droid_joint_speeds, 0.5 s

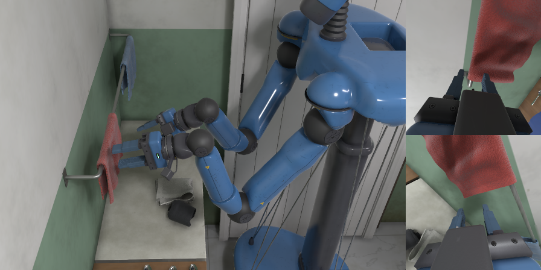R joints -45 39 107 -43 -95 -43, 602 97 1159, 87 -8 -49, 42 -41 81, 43. L joints 12 33 129 12 -84 -94, 652 291 1241, 98 -1 -21, -21 0 -98, 43. Torso joints 621. Base. Camera 475 1187 2014, -4 -79 -62, -100 4 2

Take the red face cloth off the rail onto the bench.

[0.03, 0.10, -0.10, -0.07, 0.38, -0.52, 0.54, 0.00, 0.00, 0.00, 0.00, 0.00, 0.00, 0.54, 0.000, 0.000, 0.000, 0.000]
